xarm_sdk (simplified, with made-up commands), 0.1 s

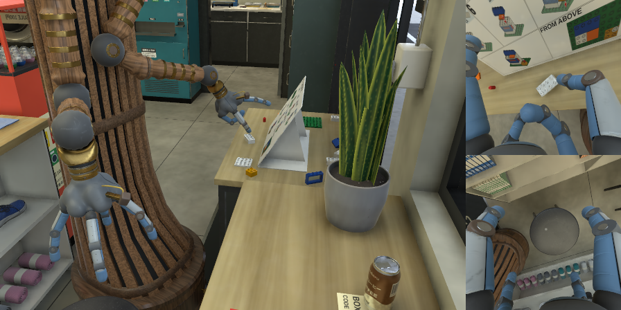R 444 -501 898, 12 0 -99, -70 -71 -8, 195, tips 0 -110 179, 109 0 179, 0 109 179, -109 0 179. L 294 427 839, 38 41 -83, 74 -67 0, 80, tips 0 50 179, 140 0 161, 0 -50 179, 26 0 113. Base. Camera 1064 -957 1487, -46 77 -45, 86 52 0
right.set_servo_cartesian([444.4, -501.3, 897.5, -175.3, -4.7, -44.9])
right.set_gripper_position(850)
right.move_thumb(0.0, -109.6, 178.9)
right.move_index(109.4, 0.0, 179.0)
right.move_middle(0.0, 109.4, 179.0)
right.move_ring(-109.4, 0.0, 179.0)
left.set_servo_cartesian([294.3, 426.7, 839.3, -179.9, -34.1, 47.5])
left.set_gripper_position(348)
left.move_thumb(0.0, 49.9, 178.9)
left.move_index(140.3, 0.0, 160.6)
left.move_middle(0.0, -49.6, 178.9)
left.move_ring(25.6, 0.0, 113.4)
base.move(0.0, 0.0, 0.0)

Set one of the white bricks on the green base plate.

right.set_servo_cartesian([444.3, -501.2, 897.6, -175.3, -4.8, -44.9])
left.set_servo_cartesian([294.4, 428.5, 837.4, -179.9, -34.0, 47.6])
left.set_gripper_position(347)
left.move_thumb(0.0, 50.3, 179.1)
left.move_index(140.6, 0.0, 160.6)
left.move_middle(0.0, -50.1, 179.2)
left.move_ring(25.6, 0.0, 113.3)
base.move(0.0, 0.1, 0.0)
